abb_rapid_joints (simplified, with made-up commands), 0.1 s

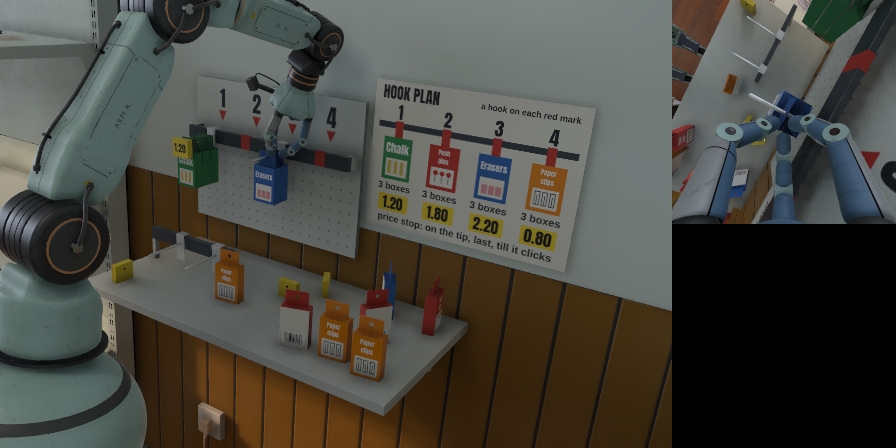R joints 9 20 77 22 81 -13, 519 11 300, -1 36 -93, 100 0 -1, 13, tips 0 -15 146, 12 7 146, -13 7 146. Torso joints 280. Base. Camera -575 -799 626, 81 48 -34, 53 -85 6
MoveAbsJ [8.9,19.9,76.6,22.1,80.6,-13.3], v10, fine, tool0;
g_MoveTo 13.1;
Set_thumb [0.0,-14.7,146.5];
Set_index [12.4,7.1,146.4];
Set_middle [-12.8,6.9,146.5];
Set_torso [280.4];
Set_base [0.0,0.0,0.0];

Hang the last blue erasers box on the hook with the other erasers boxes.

MoveAbsJ [10.2,18.9,75.3,21.6,82.9,-11.6], v150, fine, tool0;
g_MoveTo 13.3;
Set_thumb [0.0,-15.0,146.0];
Set_index [13.1,7.3,146.4];
Set_middle [-13.4,7.5,146.7];
Set_base [-0.1,0.1,0.0];
